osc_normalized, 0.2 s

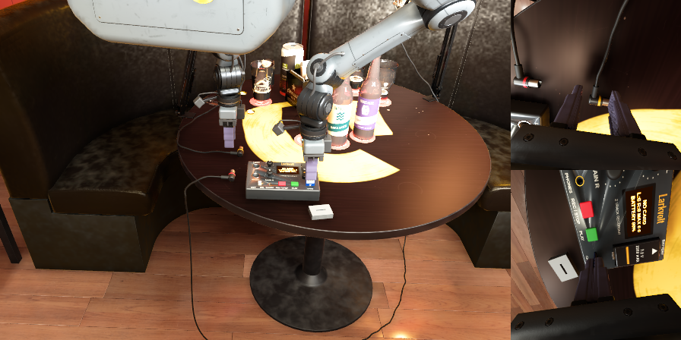R 294 -188 837, 2 -3 -100, 98 22 1, 1. L 439 81 820, 0 0 -100, 98 20 0, 40. Camera -668 -276 1510, 80 20 -57, 25 -97 1

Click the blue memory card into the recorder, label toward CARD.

[0.000, 0.000, 0.000, 0.000, 0.000, 0.000, 1.00, 0.000, 0.000, 0.000, 0.000, 0.000, 0.000, 0.15]
